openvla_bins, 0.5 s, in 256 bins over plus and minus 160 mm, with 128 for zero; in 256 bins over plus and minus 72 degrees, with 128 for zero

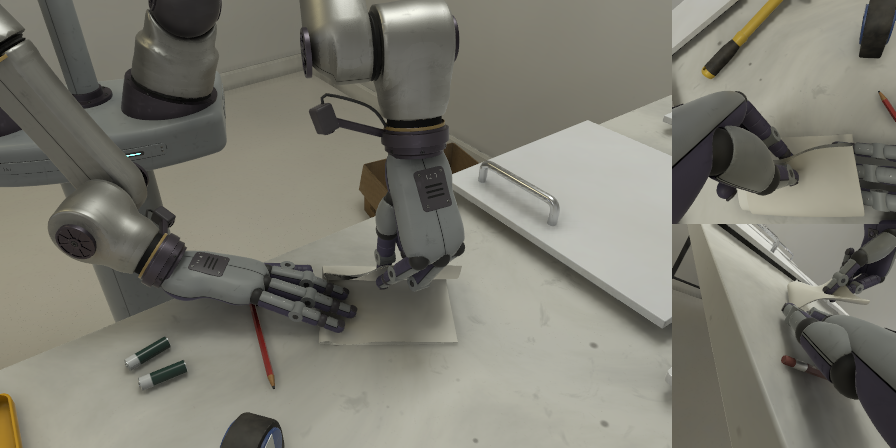R -85 137 712, 35 79 50, 93 -21 -31, 33, tips 61 115 82, 33 158 105, 5 170 111, -22 162 105. L 58 58 622, -22 59 78, -43 -77 47, 0, tips 15 -42 138, 23 -54 138, 5 -33 84, -11 -28 70. Camera 1222, -4 -80 -60

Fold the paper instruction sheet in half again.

128 125 126 128 129 127 42 128 128 128 128 128 128 128 126 130 128 128 128 123 128 128 128 131 132 0 128 128 128 128 128 128 128 128 128 128 128 128
